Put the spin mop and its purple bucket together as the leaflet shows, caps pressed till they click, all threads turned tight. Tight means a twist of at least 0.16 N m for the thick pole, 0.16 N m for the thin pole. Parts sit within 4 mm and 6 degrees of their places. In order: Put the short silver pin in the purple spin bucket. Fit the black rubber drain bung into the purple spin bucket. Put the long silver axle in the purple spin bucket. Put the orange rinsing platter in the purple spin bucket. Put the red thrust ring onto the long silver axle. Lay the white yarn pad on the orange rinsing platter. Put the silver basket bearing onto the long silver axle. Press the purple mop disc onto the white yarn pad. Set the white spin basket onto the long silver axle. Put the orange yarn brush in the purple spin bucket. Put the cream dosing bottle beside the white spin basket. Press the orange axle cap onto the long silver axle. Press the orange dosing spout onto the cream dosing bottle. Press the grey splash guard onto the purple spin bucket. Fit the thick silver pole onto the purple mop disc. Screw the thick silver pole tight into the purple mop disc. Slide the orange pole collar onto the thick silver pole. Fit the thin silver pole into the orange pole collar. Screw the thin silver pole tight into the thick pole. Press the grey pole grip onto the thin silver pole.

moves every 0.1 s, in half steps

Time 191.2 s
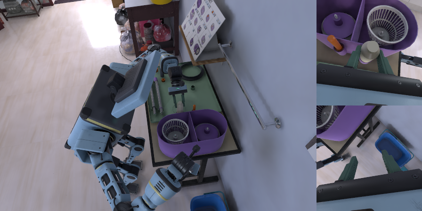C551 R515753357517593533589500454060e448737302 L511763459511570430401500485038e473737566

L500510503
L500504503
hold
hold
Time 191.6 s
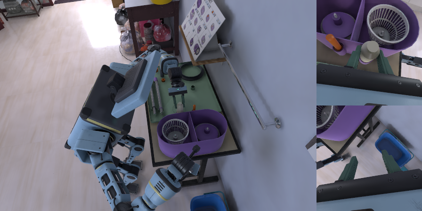C551 R515753357518593533589500454060e448737302 L511764458511570429401500485038e473738566

L500526503e497498503
L500548503e497508500
L498548501e499514498
L498538501
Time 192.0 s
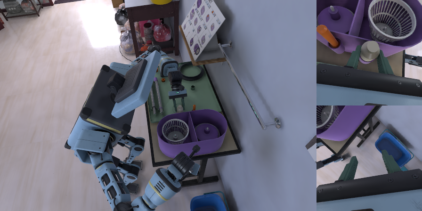C551 R515753357517593533589500454060e448737302 L511773458511570430401500485038e473740567

L498522501
hold
hold
hold
L500504503501500502514
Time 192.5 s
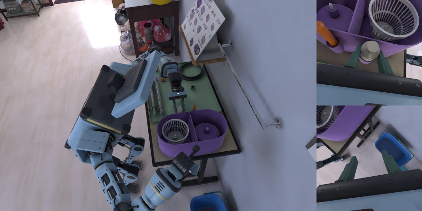C551 R515753357518593533589500454060e448737302 L511774458511570430401500485038e472740567

hold
hold
hold
L498486513
